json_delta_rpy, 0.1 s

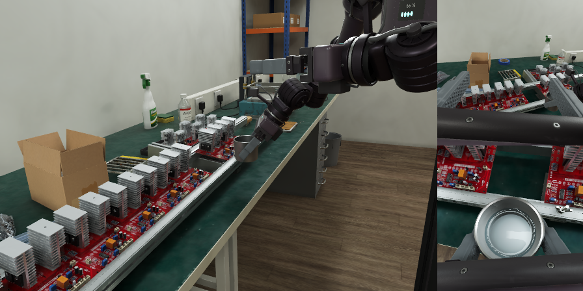R 374 -328 112, 56 -31 -77, -48 -88 0, 69. L 455 14 378, 40 -92 -7, -92 -40 -1, 110. Camera 745 524 428, -31 -90 -31, -94 34 -4

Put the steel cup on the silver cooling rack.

{"right": {"position": {"x": 0.6, "y": 0.0, "z": 0.0}, "grip": 0.54}}
